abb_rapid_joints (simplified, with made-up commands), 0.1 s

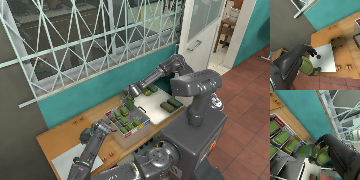R joints 112 18 -117 102 62 -85 87, 537 -114 221, 6 -37 -93, 99 -12 11, 33, tips 16 14 124, 16 79 125, 6 45 63, -10 43 56, -22 42 51. L joints 95 71 -91 132 56 -83 79, 432 283 218, 1 0 -100, -96 -28 -1, 50, tips 15 -14 124, 24 -79 125, 7 -79 125, -10 -40 66, -22 -39 60. Torso joints 338. Base. Camera -184 574 1089, 55 -56 -62, -72 -70 -1
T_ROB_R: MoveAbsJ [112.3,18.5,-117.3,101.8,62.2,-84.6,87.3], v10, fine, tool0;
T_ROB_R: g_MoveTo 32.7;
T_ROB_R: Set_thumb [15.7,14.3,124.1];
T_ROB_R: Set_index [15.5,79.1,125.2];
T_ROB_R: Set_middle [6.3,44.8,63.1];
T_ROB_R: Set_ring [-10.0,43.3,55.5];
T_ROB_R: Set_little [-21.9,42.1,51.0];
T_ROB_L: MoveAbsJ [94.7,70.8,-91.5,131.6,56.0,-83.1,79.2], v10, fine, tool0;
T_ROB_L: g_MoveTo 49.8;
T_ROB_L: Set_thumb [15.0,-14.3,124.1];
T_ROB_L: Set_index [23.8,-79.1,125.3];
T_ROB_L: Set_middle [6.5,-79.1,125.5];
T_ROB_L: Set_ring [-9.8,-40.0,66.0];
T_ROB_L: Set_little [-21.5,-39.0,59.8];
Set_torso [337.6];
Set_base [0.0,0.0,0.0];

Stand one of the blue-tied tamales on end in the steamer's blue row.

T_ROB_R: MoveAbsJ [108.9,17.3,-120.2,101.4,58.7,-82.8,91.0], v300, fine, tool0;
T_ROB_R: g_MoveTo 17.6;
T_ROB_R: Set_thumb [15.7,22.8,123.3];
T_ROB_R: Set_index [16.0,70.7,124.5];
T_ROB_R: Set_middle [6.3,44.7,63.2];
T_ROB_R: Set_ring [-10.1,43.5,55.3];
T_ROB_R: Set_little [-21.5,42.1,51.2];
T_ROB_L: g_MoveTo 49.5;
T_ROB_L: Set_thumb [15.1,-14.1,123.9];
T_ROB_L: Set_index [23.8,-79.3,125.4];
T_ROB_L: Set_middle [6.5,-79.2,125.4];
T_ROB_L: Set_ring [-9.8,-39.9,65.9];
T_ROB_L: Set_little [-20.8,-39.0,59.2];
Set_base [0.0,0.1,0.0];
